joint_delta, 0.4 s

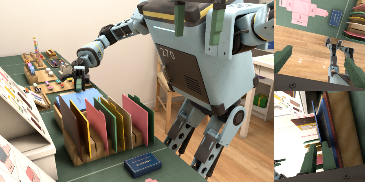R joints 62 70 -67 109 -13 30 -25, 459 -200 97, 34 92 -19, 0 -20 -98, 13. L joints 20 118 38 117 -49 102 -138, 330 354 402, 0 0 -100, 0 -100 0, 110. Torso joints 424. Base. Camera 738 810 506, -45 -81 -38, -87 49 0

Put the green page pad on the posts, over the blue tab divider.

R522534505501486539525504 B500500500
